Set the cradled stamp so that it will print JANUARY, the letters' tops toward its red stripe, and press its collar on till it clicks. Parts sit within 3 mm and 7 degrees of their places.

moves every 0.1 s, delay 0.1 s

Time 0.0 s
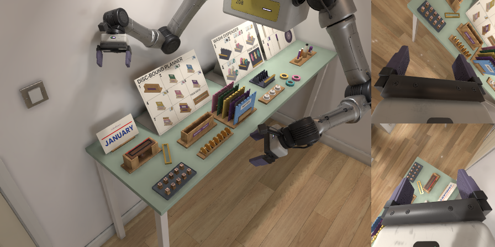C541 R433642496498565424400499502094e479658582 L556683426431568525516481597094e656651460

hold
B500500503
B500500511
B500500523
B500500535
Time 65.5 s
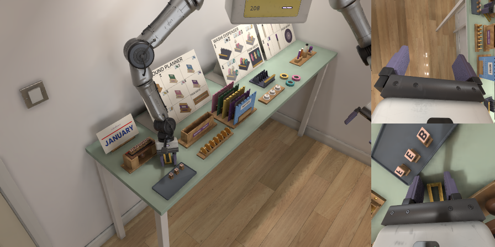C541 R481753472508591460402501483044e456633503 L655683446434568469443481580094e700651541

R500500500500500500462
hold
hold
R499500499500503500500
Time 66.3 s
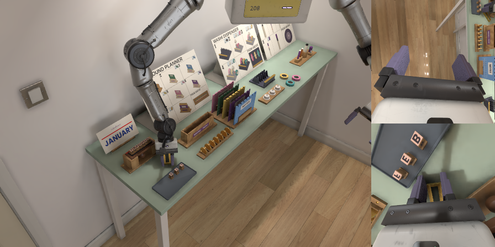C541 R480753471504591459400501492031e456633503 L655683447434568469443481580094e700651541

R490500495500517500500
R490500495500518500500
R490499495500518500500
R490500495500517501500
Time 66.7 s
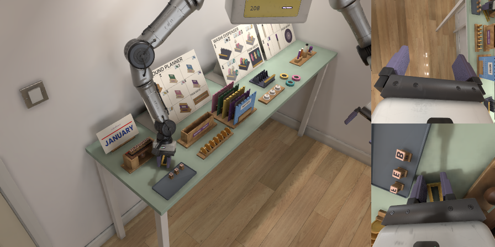C541 R475753469494591460402501518031e457633502 L655683447434568469443481580094e700651541

R490500495500517501500e504500494
R490500495500517500500
R489500495500517500500
R490500496500516500500
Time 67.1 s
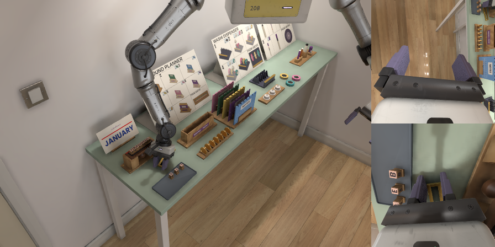C541 R471753467483591463410501543031e458633501 L655683446434568469443481580094e700651541

R493500496500513500500
R496500497500508500512
R498500499500504500500
hold
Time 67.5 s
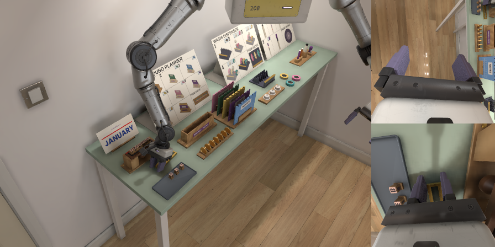C541 R467753465476591467419501559031e459634500 L655683446434568469443481580094e700651541

hold
hold
hold
hold
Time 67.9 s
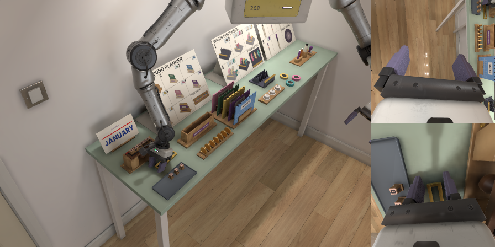C541 R467753465476591467420501560043e459634500 L655683446434568469443481580094e700651541

hold
R502497502499500501500
R504493505498500502500
R507490509494500505500
R509487513489500508500
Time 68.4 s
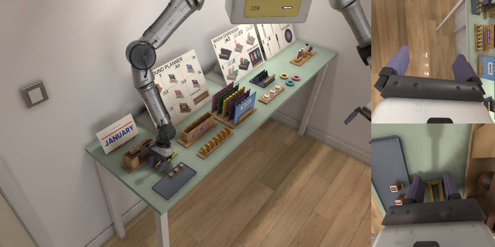C541 R468751466475590466420500560043e458633501 L655683446434568469443481580094e700651541

R512488517486500510500
R513490517485500511500
R513492515487500510500
R510494512490500508500
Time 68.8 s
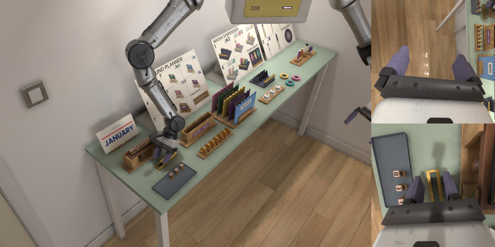C541 R473746473463578450420500560043e457636507 L655683447434568469443481580094e700651541

R506496507493500505500
hold
R501500501
hold
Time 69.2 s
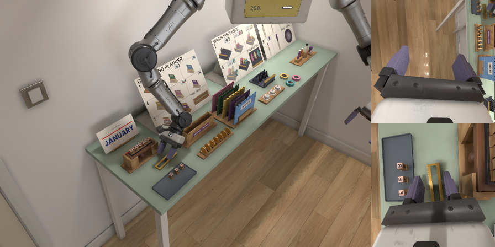C541 R476744476457569442420501560043e459640509 L655683447434568469443481580094e700651541

hold
R500506500
R500511500
R501513500e510509497
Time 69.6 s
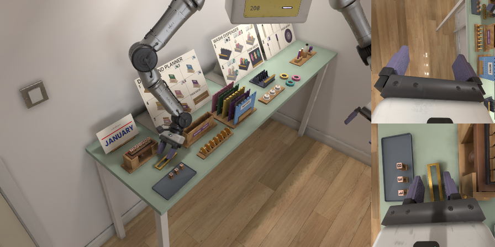C541 R476745476457569442420501560043e459640509 L655683446434568469443481580094e700651541

R500513500
R500510500
R500507501
hold
